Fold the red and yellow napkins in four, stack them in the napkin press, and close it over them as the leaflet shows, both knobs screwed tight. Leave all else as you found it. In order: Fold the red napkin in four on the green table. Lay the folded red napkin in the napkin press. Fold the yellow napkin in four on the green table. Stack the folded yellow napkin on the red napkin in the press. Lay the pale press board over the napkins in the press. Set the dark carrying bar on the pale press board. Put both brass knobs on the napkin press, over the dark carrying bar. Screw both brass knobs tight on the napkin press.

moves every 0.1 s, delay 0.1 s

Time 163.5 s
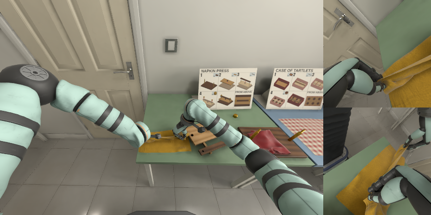C542 R523629329536593502407536498000t512530605i520540605m505543606e581599286 L469630328500600500536500407000t514465605i521458606m506463605e424534304 E500534

R501523482499500499500e500519484 L500520484e498527505
R501521488499500501500e499517485 L500518489e497524503
R502517493499500508500 L500513494500500500500e497519502
R503511497499500516500 L499509498e495514501
R504508498499500523500 L499506499e494514500
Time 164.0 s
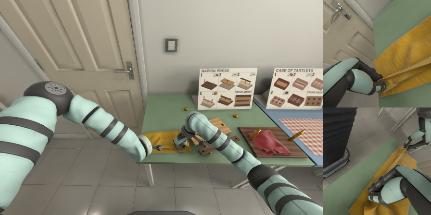C542 R523639323529596501404529497000t512530605i520540605m505542606e582607278 L470639323500600500537500407000t514465605i521458606m506463605e425544306 E500534

R505505499500501526500 L499503500m498507496e493512499
R504502499500501517500t501505498i500501500m500501499 L499501500t499490496i498504498m499500498e495507499
R502501499500500506500t501493499i502514501m501513500 L499500499t499506499i500490501m501487501
R502501499t501485500i501520501m500516500 L499499499t498516500i500484500m500480500
R502500499t501483500i499521500m500520500 Lt498519500i499487499m500478501
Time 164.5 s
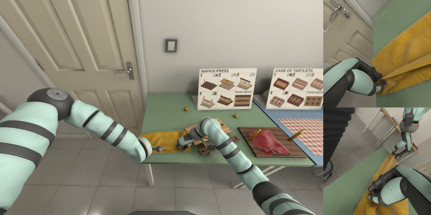C542 R524641324500600500400500497010t513527604i521548605m505551605e584615267 L469641323500600500537500407005t514469604i521450606m506452605e422548306 E500534

R502500499t500484500i498518499m500517500 L500498498t498515500i499488499m499485499
Rt500488500i498516499m500514500 Lt499507500i499494500m499494500
R501500499t500490499i498512499m500510500 L500498498t500502500
R502499499i500502500
R502499499t500501500i501500501 L500499498
